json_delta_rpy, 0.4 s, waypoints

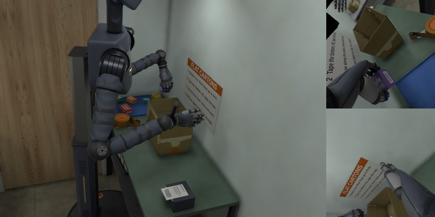R 410 -48 383, 3 100 -3, 95 -4 -32, 30, tips 56 104 74, 27 143 97, 4 154 102, -18 145 98, -40 125 83. L 329 523 222, 14 28 -95, -30 93 23, 56, tips 15 -14 124, 21 -86 126, 4 -84 125, -12 -82 122, -28 -82 109. Base. Camera 224 -1395 1153, 5 87 -50, 100 -1 8

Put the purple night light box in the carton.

{"right": {"position": {"x": -0.7, "y": 0.0, "z": 0.1}, "thumb": {"thumb_x": 0.6, "thumb_y": 0.4, "thumb_z": 0.2}, "index": {"index_x": 0.1, "index_y": 0.0, "index_z": 0.0}, "middle": {"middle_x": -0.2, "middle_y": 0.0, "middle_z": 0.0}, "ring": {"ring_x": -0.1, "ring_y": 0.0, "ring_z": 0.0}, "little": {"little_x": 0.0, "little_y": 0.2, "little_z": 0.0}}, "left": {"position": {"x": 20.9, "y": -141.2, "z": 79.5}, "rotation": {"roll": -0.3, "pitch": 0.3, "yaw": -0.4}, "grip": 0.43, "thumb": {"thumb_x": 0.0, "thumb_y": -12.4, "thumb_z": -1.2}, "index": {"index_x": -0.1, "index_y": 8.2, "index_z": -0.2}, "middle": {"middle_x": 0.1, "middle_y": 5.9, "middle_z": -0.8}, "ring": {"ring_x": 0.3, "ring_y": 2.9, "ring_z": -0.2}, "little": {"little_x": 0.0, "little_y": -0.8, "little_z": 0.0}}}
